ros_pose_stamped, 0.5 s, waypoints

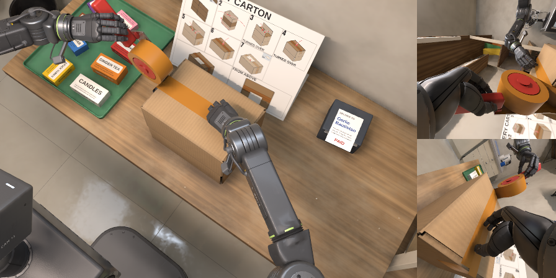R 548 -71 226, 43 1 -90, 6 100 4, 42, tips 12 12 104, 18 68 105, 4 65 105, -11 66 102, -23 68 92. L 539 235 340, 69 -54 -48, 4 69 -72, 18, tips 11 -17 105, 17 -46 104, 3 -48 104, -10 -49 102, -24 -51 91. Base. Camera 192 -288 1182, 29 22 -93, 60 -80 0
right_pose: {position: {x: 0.5483, y: -0.0713, z: 0.2264}, orientation: {x: 0.034, y: 0.975, z: 0.013, w: 0.219}}
right_gripper: {position: 0.0416}
right_thumb: {thumb_x: 0.0124, thumb_y: 0.0123, thumb_z: 0.1043}
right_index: {index_x: 0.0177, index_y: 0.0678, index_z: 0.1052}
right_middle: {middle_x: 0.0037, middle_y: 0.0652, middle_z: 0.1050}
right_ring: {ring_x: -0.0105, ring_y: 0.0658, ring_z: 0.1020}
right_little: {little_x: -0.0232, little_y: 0.0677, little_z: 0.0916}
left_pose: {position: {x: 0.5388, y: 0.2352, z: 0.3397}, orientation: {x: -0.127, y: 0.850, z: -0.371, w: 0.351}}
left_gripper: {position: 0.0177}
left_thumb: {thumb_x: 0.0114, thumb_y: -0.0166, thumb_z: 0.1051}
left_index: {index_x: 0.0171, index_y: -0.0462, index_z: 0.1039}
left_middle: {middle_x: 0.0032, middle_y: -0.0476, middle_z: 0.1036}
left_ring: {ring_x: -0.0099, ring_y: -0.0490, ring_z: 0.1016}
left_little: {little_x: -0.0241, little_y: -0.0513, little_z: 0.0915}
base: {forward: 0.0000, left: 0.0000, turn_left: 0.000}

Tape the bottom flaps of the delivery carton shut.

right_pose: {position: {x: 0.5490, y: -0.0711, z: 0.2188}, orientation: {x: 0.032, y: 0.976, z: 0.011, w: 0.216}}
right_gripper: {position: 0.0263}
right_thumb: {thumb_x: 0.0194, thumb_y: 0.0173, thumb_z: 0.1043}
right_index: {index_x: 0.0189, index_y: 0.0675, index_z: 0.1058}
right_ring: {ring_x: -0.0105, ring_y: 0.0664, ring_z: 0.1019}
right_little: {little_x: -0.0231, little_y: 0.0673, little_z: 0.0916}
left_pose: {position: {x: 0.5387, y: 0.2912, z: 0.3772}, orientation: {x: -0.131, y: 0.842, z: -0.392, w: 0.346}}
left_gripper: {position: 0.0005}
left_thumb: {thumb_x: 0.0213, thumb_y: -0.0525, thumb_z: 0.0921}
left_index: {index_x: 0.0165, index_y: -0.0360, index_z: 0.0999}
left_middle: {middle_x: 0.0040, middle_y: -0.0426, middle_z: 0.1013}
left_ring: {ring_x: -0.0097, ring_y: -0.0457, ring_z: 0.1002}
left_little: {little_x: -0.0239, little_y: -0.0473, little_z: 0.0912}
base: {forward: 0.0001, left: 0.0000, turn_left: 0.000}
